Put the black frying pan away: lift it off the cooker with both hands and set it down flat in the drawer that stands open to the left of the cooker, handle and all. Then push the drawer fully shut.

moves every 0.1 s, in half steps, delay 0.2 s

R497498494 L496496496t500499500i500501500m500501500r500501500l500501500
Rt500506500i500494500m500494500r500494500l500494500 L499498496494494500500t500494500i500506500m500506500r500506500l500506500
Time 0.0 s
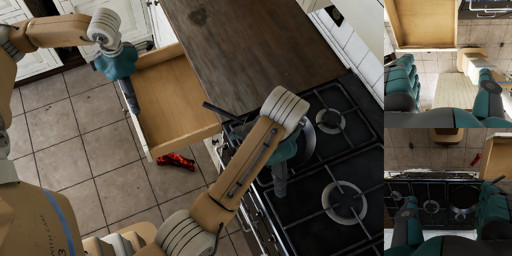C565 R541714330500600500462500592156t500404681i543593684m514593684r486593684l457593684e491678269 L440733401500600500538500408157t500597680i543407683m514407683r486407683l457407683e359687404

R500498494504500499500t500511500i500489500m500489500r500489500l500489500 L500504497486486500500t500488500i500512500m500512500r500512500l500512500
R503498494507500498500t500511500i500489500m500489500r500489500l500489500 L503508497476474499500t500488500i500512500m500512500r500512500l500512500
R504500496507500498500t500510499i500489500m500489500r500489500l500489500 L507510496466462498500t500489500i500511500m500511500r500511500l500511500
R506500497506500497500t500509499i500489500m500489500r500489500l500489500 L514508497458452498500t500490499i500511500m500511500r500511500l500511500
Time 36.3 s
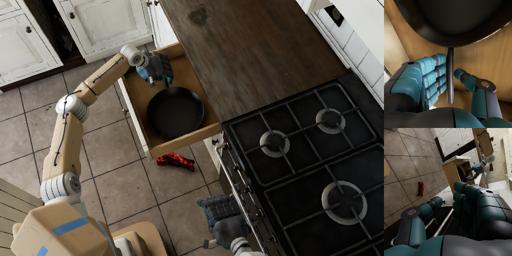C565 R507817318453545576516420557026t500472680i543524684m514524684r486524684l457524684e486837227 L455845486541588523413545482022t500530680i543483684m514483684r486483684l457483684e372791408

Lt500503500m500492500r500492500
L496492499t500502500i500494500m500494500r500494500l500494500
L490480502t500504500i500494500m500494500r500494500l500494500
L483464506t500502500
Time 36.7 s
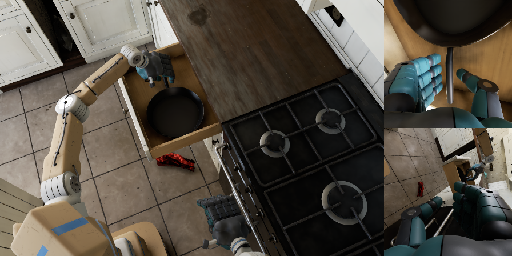C565 R507817318453545576516420557026t500472680i543524684m514524684r486524684l457524684e486837227 L455845486540588524413545482038t500536680i543471684m514471684r486471684l457471684e372791408

L476450510t500501500
L471438513
L462428513497498500500
L452428509493494499500
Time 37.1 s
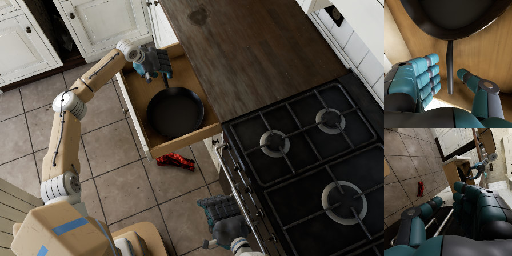C565 R507817318453545576516420557026t500472680i543524684m514524684r486524684l457524684e486837227 L451835489541588524413545482045t500537680i543467684m514467684r486467684l457467684e370785409

L436442494480486495500
L422460475466480492500
L413472463459476491500
L413476458456474491500
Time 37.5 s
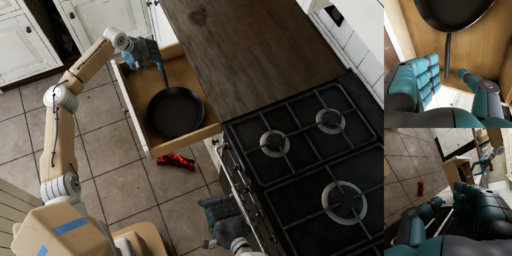C565 R507817318452544576516419557026t500472680i543524684m514524684r486524684l457524684e486837227 L438824488542590514417544467045t500537680i543467684m514467684r486467684l457467684e364773409

L411476456455474492500
L410476455455474492500
L411476454455474492500
L410476452453474491500
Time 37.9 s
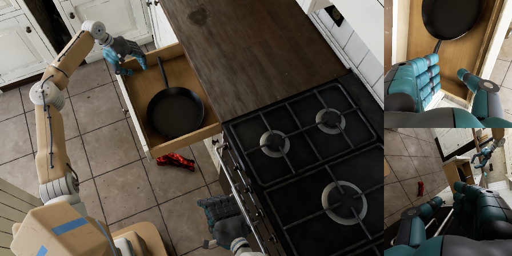C565 R507817318453544576516419557026t500472680i543524684m514524684r486524684l457524684e486837227 L420819480548587494429535439045t500537680i543467684m514467684r486467684l457467684e357763406

L409480451453474491500
L407490452456472494500
L413524461463470498500
L423556470473472502500
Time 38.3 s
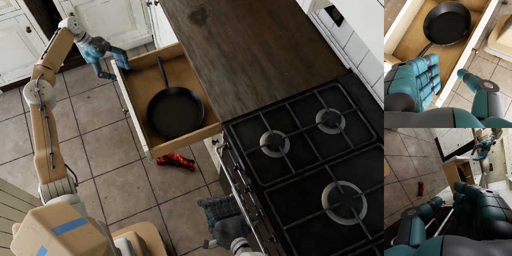C565 R507817318452544576516419557026t500472680i543524684m514524684r486524684l457524684e486837227 L401815472557578477446515417045t500537680i543467684m514467684r486467684l457467684e352761405

L433574477482474505500
L443572481486476506500
L466566487490484504500
L493558493496492504500
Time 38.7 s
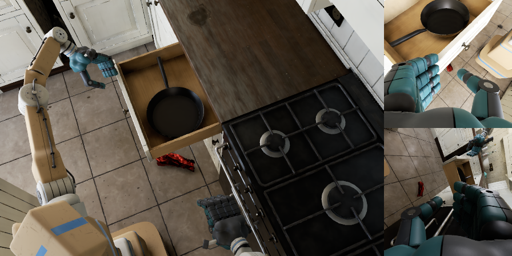C565 R507817318453545576516420557026t500472680i543524684m514524684r486524684l457524684e487837227 L387830469561576476464500407045t500537680i543467684m514467684r486467684l457467684e345765402

L518536501500496503500
L535512506501494501500
L545500510500490500500
L548498513500488500500i500498500
